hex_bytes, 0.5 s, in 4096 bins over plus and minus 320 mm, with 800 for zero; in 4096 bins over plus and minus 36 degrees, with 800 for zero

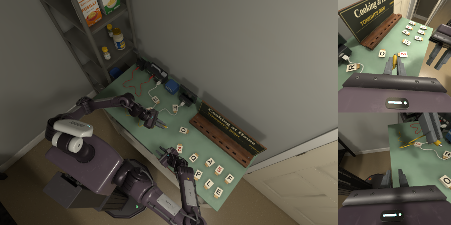R -32 1236 305, -58 59 57, 70 0 71, 21. L -10 1195 448, 75 62 -23, -29 0 -96, 11. Base. Camera 1389, 2 91 41, 100 -2 0

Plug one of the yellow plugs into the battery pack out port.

800800800800800800CFE83F595705BAB82952FFFF800800800
